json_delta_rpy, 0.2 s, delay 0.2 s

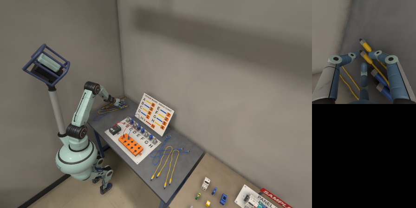R 582 202 23, 69 -12 -71, -70 12 -70, 27, tips 0 -22 147, 19 11 147, -19 11 147. Base. Camera -207 -948 1191, 60 48 -64, 67 -74 7

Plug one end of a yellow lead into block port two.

{"arm": {"position": {"x": 1.4, "y": -0.4, "z": -4.6}}}
